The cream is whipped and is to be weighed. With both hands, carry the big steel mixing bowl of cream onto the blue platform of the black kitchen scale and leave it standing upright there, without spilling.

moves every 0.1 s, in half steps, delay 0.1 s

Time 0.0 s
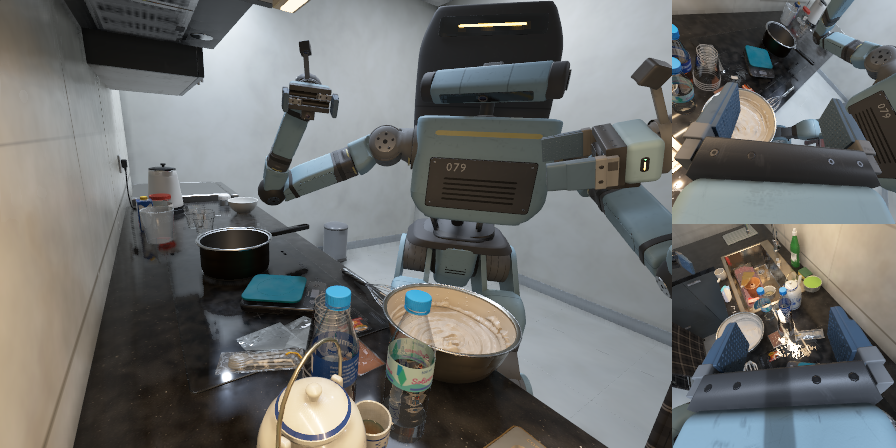C516 R486487423512530405401493485094e446551520 L577508365417524550541466585094e677562386

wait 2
R500502500
Re506504501 L500502500e503496505
Re513504502 Le504492507
Re515504503 Le504490509
Re515506505 Le506490509
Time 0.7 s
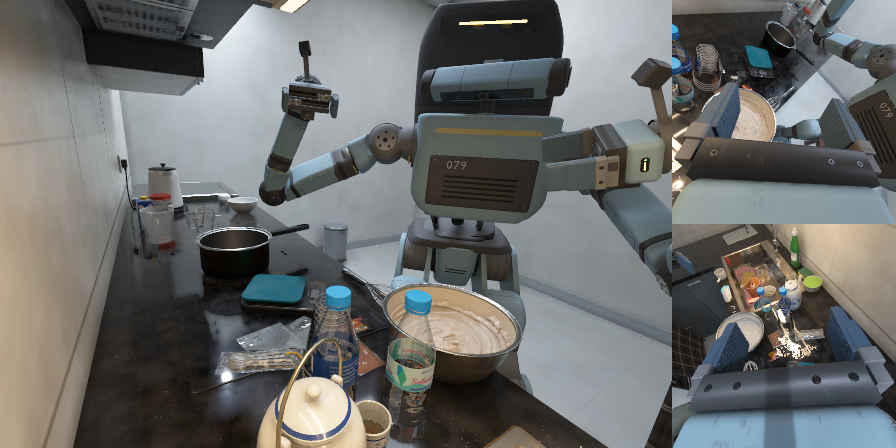C516 R486487423512530405401493485094e449552521 L577508365417524550541466585094e678560388

Re518504507 Le506486511
Re522504508 Le507484513
Re524504509 Le507482513
Re527502513 L500502500e507482515
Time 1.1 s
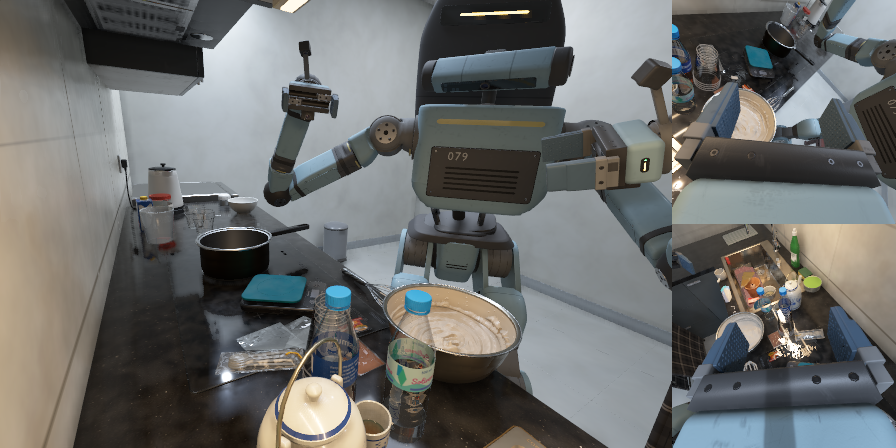C516 R486487423512530405401493485094e453552522 L577508365417524550541466585094e679557390

R500502500e529500514 Le507480515
Re530498516 Le507478515
Re530496516 Le507480515
Re530494516 Le507478515
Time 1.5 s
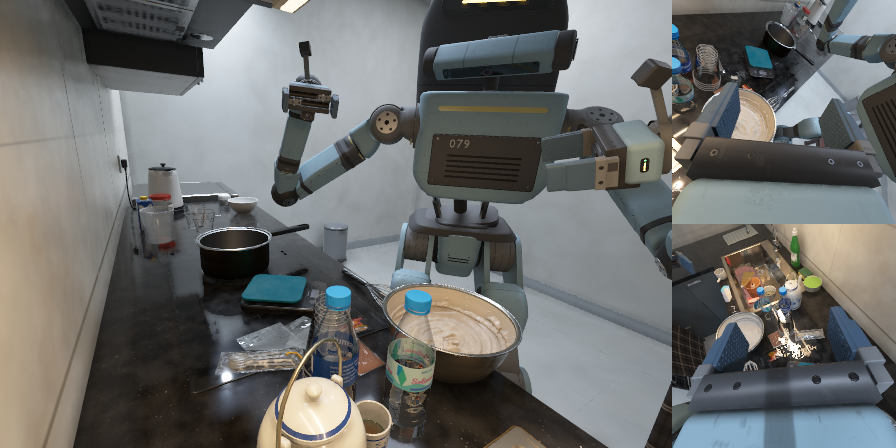C516 R486488423512530405401493485094e460552526 L577509365417524550541466585094e681552394

Re530492518 Le507478515
R500500500e530492518 Le507476515
Re531490520 Le507476515
Re531488520 L500500500e505478513
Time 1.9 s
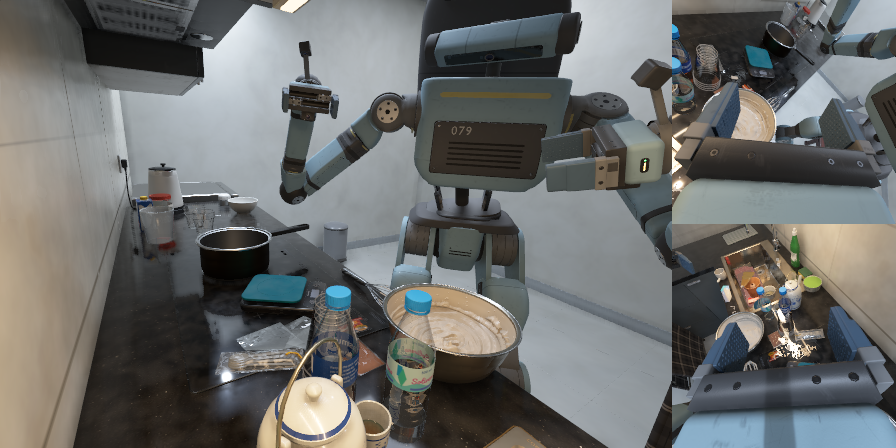C516 R486488423512530405401493485094e467550530 L577509365417524550541466585094e682547397

Re526488517 L500498500e504480511
R500500500e521490514 Le504482509
Re517490511 Le504486507
R500498500e514492509 Le501488506
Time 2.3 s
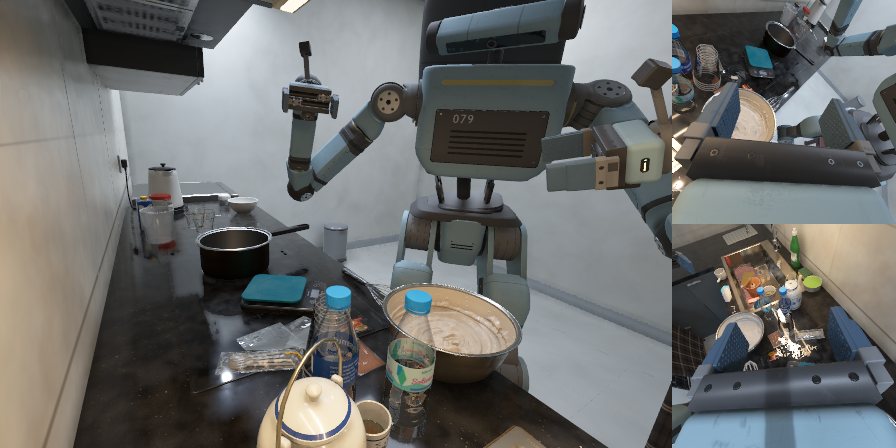C516 R486488423512530405401493485094e472548533 L577508365417524550541466585094e683543399

Re509494506
L500498500
hold
hold
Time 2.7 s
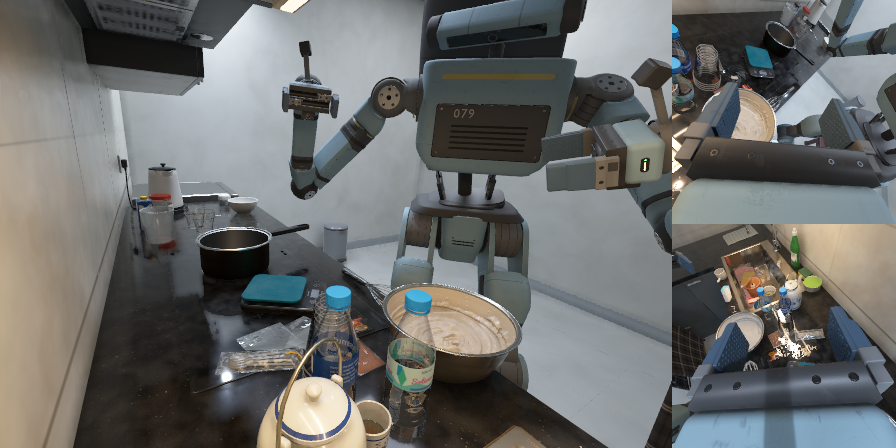C516 R486488423512530405401493485094e473547534 L577508365417524550541466585094e683542400

hold
R507518493503502495500 L500512500504492497500
R513538483508504488496 L502524500509484492496
R520554478511506483500 L504536499514480489500
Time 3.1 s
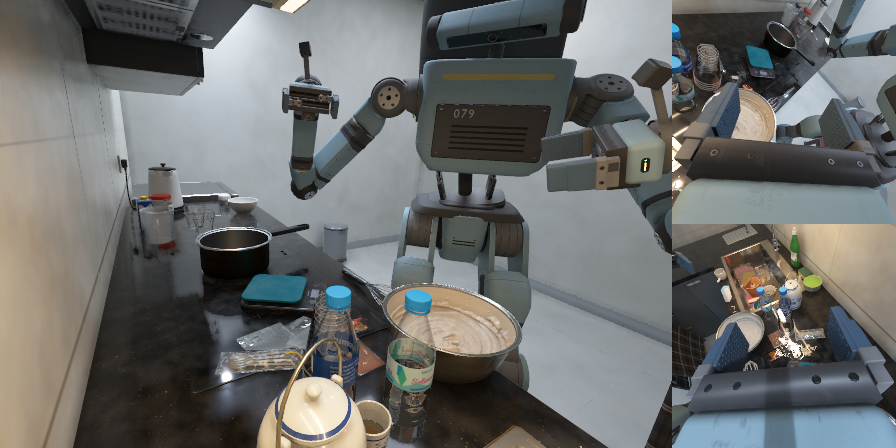C516 R487490422512531406401496486094e475549534 L577510365415525547537464586094e685544401

R523566475514508481490 L504544497516476489490
R527574474514508479500 L504548499518472486500
R529572474514508479492 L506548499518472486492
R534572475514508481500 L508550498518472486500
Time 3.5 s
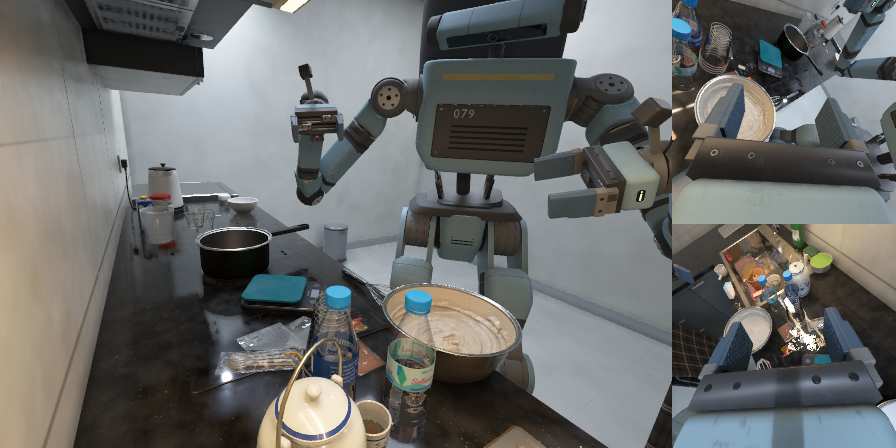C516 R492505416512539409401513492076e482555532 L578520364410528534516450585076e692548406

R534574475514510481493 L510552498518472486493
R536574474516510478500 L512552500516472487500e525518532
R538574476516508478493 L514554499516472487493
R538574478514508481500 L514554499518472486500
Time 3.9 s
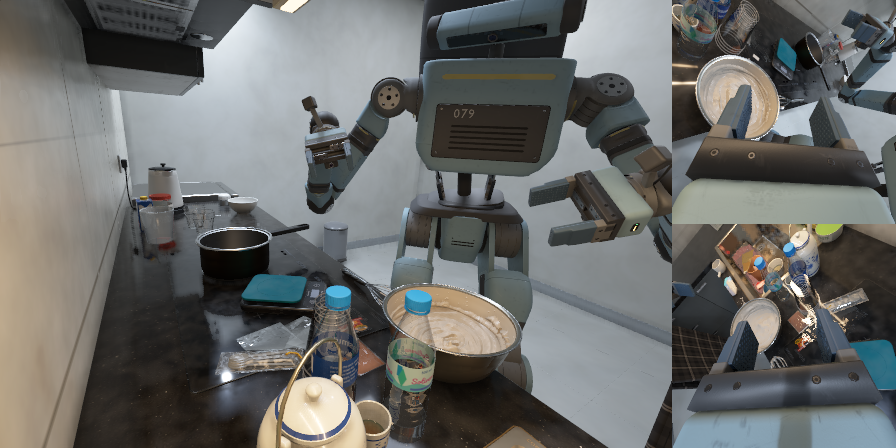C516 R500522410513547413404529502062e493562530 L580532364408535518492439579062e698552413

R540576478514508481495 L516556501518472486495
R542576475514508479500 L519556502516474487500
R544574477514508479500 L521560502518474486500
R545572479514508479500 L521558502518472486500
